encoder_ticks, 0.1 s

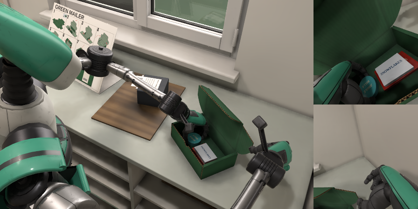R joints 117 63 -115 94 106 -24 49, 644 -216 969, 14 71 -69, 98 -19 0, 24, tips 15 19 124, 15 74 126, 6 43 74, -10 40 66, -21 39 59. L joints 80 27 -85 95 37 -75 73, 574 20 800, -1 0 -100, -100 0 1, 48, tips 15 -13 125, 24 -76 125, 7 -77 125, -10 -43 56, -22 -41 50. Torso joints 199. Base. Camera 136 -596 1618, 31 68 -66, 91 -41 1
3381,2770,745,3115,3256,1774,2604,24,15,19,124,15,74,126,6,43,74,-10,40,66,-21,39,59,2958,2353,1084,3124,2467,1199,2877,48,15,-13,125,24,-76,125,7,-77,125,-10,-43,56,-22,-41,50,199,0,0,2048

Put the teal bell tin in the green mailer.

3381,2770,745,3115,3256,1774,2604,24,15,20,124,15,74,126,6,43,74,-10,40,66,-21,39,59,2954,2355,1084,3125,2462,1202,2880,33,16,-32,122,23,-67,124,7,-69,123,-10,-44,55,-21,-41,51,199,0,0,2048
